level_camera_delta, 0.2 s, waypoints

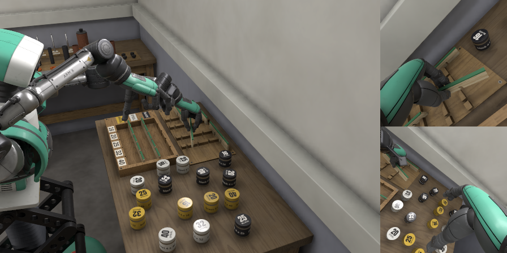R -128 453 785, 0 100 0, 94 0 34, 96, tips 15 -12 123, 24 105 124, 6 106 125, -10 40 67, -22 39 60. L -1 688 1074, 0 100 0, -99 0 -17, 1, tips 14 -39 125, 25 -53 126, 7 -56 125, -10 -40 58, -21 -40 52. Base. Camera 1642, 0 54 84, 100 1 0

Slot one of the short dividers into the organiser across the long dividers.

R500500501500500500500t500500500i499500500m499500500r500500500l500500500 L440500470499560500499t502485494i497509497m500506497r500500500l500500500 B500500500
